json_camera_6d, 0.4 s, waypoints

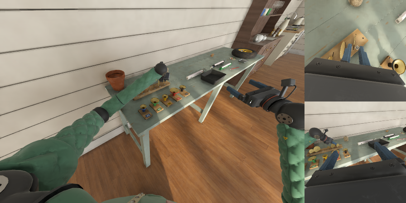R 434 -78 503, -21 -60 77, 96 -28 4, 110. L 97 -190 899, 19 12 97, 96 19 -21, 22. Camera 545, 0 -74 -67
{"right": {"position": [0.434, -0.078, 0.503], "rotation": [-0.194, -0.747, -0.635, 0.959, -0.280, 0.036], "gripper": 0.110}, "left": {"position": [0.097, -0.190, 0.899], "rotation": [0.214, -0.974, 0.079, 0.958, 0.194, -0.211], "gripper": 0.022}}

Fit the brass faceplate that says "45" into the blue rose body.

{"right": {"position": [0.435, -0.078, 0.502], "rotation": [-0.196, -0.746, -0.636, 0.959, -0.282, 0.035], "gripper": 0.110}, "left": {"position": [0.099, -0.192, 0.906], "rotation": [0.214, -0.974, 0.076, 0.957, 0.193, -0.215], "gripper": 0.022}}
